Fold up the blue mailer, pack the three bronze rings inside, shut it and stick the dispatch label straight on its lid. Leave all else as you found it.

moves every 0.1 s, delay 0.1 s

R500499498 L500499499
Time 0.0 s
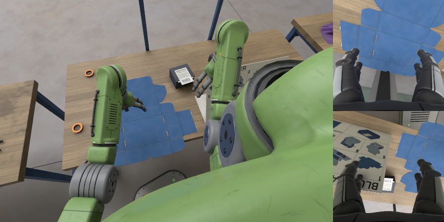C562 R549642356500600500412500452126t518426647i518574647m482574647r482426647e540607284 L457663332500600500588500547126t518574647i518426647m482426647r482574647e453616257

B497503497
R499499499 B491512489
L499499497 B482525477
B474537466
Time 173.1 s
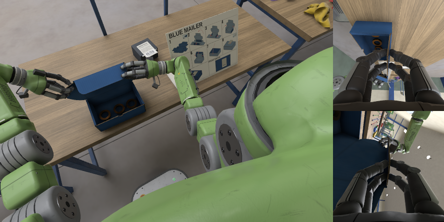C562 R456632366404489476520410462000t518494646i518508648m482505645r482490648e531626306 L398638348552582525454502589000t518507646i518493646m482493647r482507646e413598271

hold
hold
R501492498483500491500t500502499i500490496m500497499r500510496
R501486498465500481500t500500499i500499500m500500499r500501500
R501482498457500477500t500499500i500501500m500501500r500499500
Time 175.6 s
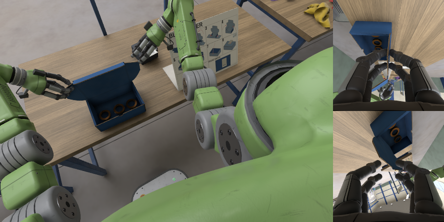C562 R470626383435569468517473405031t518477646i518524647m482524646r482476647e526603330 L398638347551582525454502589000t518507646i518493646m482493647r482507646e413598271

R497503502531467493500
R499501501520479495500
R500500500508491498500
hold
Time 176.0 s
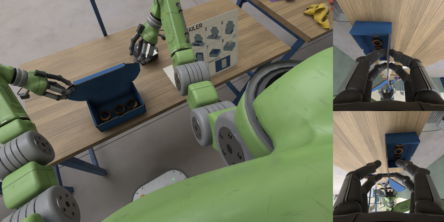C562 R470629385450582472546498411031t518477646i518524647m482524646r482476647e521600331 L399639348552582525454502589000t518507646i518493646m482493647r482507646e413600271

hold
R501499498
hold
R497504496502500501500t500504501i500494500m500496501r500506500
R491513494505500503500
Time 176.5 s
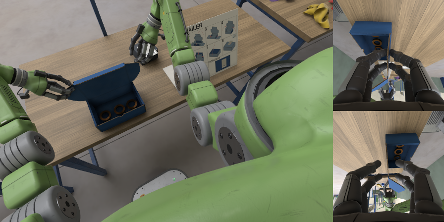C562 R470629385450582472546498411031t518477646i518524647m482524646r482476647e521601330 L398639347552582525454502589000t518507646i518493646m482493647r482507646e413600271

R487519492506500503500t500505500i500494500m500496500
R488519493t500506500i500494500m500494500r500506500
R491515494501500501500t500506500i500494500m500494500r500506500
R494510496t500505500i500494500m500495500r500506500
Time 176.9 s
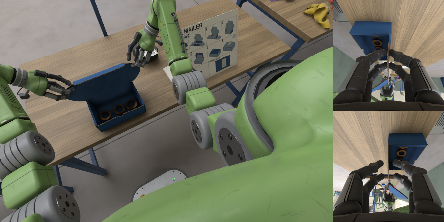C562 R465637382448582477547505412017t518484647i518516647m482518647r482483647e520609326 L399639347552582525454502589000t518507646i518493646m482493647r482507646e413600271

R497505497t500506500i500494500m500494500r500506500
Rt500506500i500494500m500494500r500506500
Rt500506500i500494500m500494500r500506500
Rt500506500i500494500m500494500r500506500
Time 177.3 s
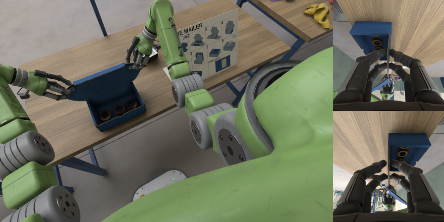C562 R463639382447582477547505412004t518490647i518510647m482513647r482489647e519610326 L398639347552582525454502589000t518507646i518493646m482493647r482507646e413600271

R501499498500502500500t500501499i500498499m500494499r500505499 L501499498502497501500
R501499498500506500500t500502499i500496498m500498499r500503499 L501499498505491503500
R502499497500511501500t500506497i500490496m500494497r500508496 L501499497506485503500
R502499496500515501500t500510496i500486494m500490495r500513494 L502499495504482501500
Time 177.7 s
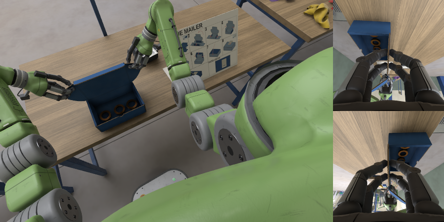C563 R463639382446582480542505409000t518492647i518508647m482508647r482492648e520613324 L398639347547582532447497585000t518507646i518493646m482493647r482507646e416606266

R503499494500519501500t500511495i500485493m500487494r500515493 L503499494502480499500
R503499492499522501500r500514493 L503499494501477499500
R503499490499527501500r500513494 L505500492500474499500
R503499488499532502500 L508500491500469498500
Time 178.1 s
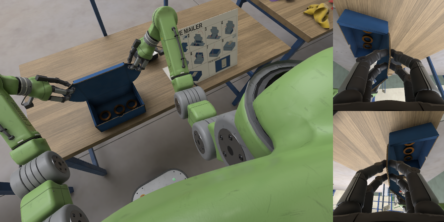C562 R464639380441581495514505401000t518492647i518506647m482508647r482494647e523621314 L399639346535581547424495565000t518508647i518494646m482492647r482506646e423614257

R502500485499536502500 L511500490501464498500r500492496
R500500483499539502500 L513500491501461498500
R498500484499541502500i500487494r500510494 L515500493501460498500
R495500485499542502500 L515500496501459498500
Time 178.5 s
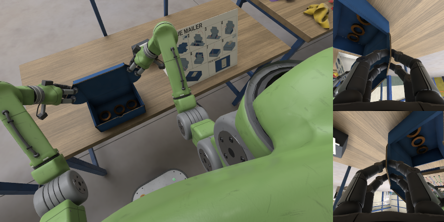C562 R464639376444580521470504405000t518492647i518506647m482509647r482495646e524628301 L402639344513580559404496527000t518508647i518494646m482491647r482506646e433620248

R493500486499542502500 L515500498501459498500
R491500487499542502500 L515500501501459498500
R490500489499541502500 L514500503501460498500
R489500492499540502500 L513500504501461498500
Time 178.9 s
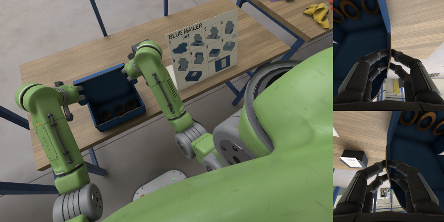C562 R461639371466579551418501443000t518492647i518506647m482510647r482495646e521631288 L408639344477579557407499463000t518508647i518494646m482491647r482506646e445623243

R492500493501529503500 L511501502503471499500
R497502492504513504500i500488494m500485493r500509496 L508502498505488501500
R504507487510500506500 L508507490510501505500
R510513481518493509500 L511513481518507510500
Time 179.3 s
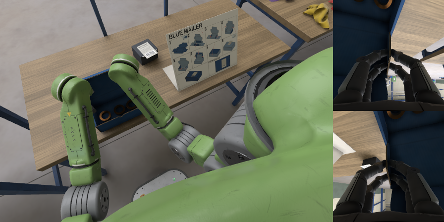C562 R459639368481577561404499472000t518492647i518506647m482509647r482495646e519631286 L412639344460577549423501436000t518508647i518494646m482492647r482506646e448623244

R514518476524493511500 L513518475523507514500
R515522476527496513500 L512522474526504515500
R512524480527498513500e561504454 L510525478526502515500
R511526483527498513500 L508527481525502515500
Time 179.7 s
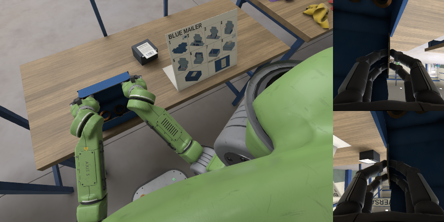C562 R463646361466548581407494465000t518493647i518506647m482508646r482494646e544639264 L415646336453548574418506443000t518508646i518494646m482493646r482507646e451633213

R509526485525498511500 L507527484523502514500
R507526488522497510500 L506527488520502513500
R503520491517497508500 L505521492515503510500
R501512495 L504513496508502505500e499509494
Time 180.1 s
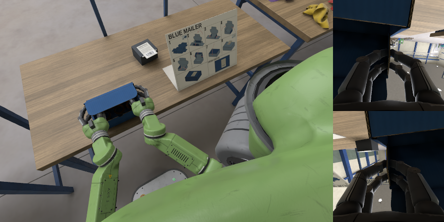C562 R466654355459514590409493460000t518493647i518506647m482509646r482494646e556639257 L418654330448514584415506447000t518508646i518494646m482493646r482507646e450637201

hold
Rt500511495r500512495 L500501500501500500500t501489495i500510495r500489496
hold
hold
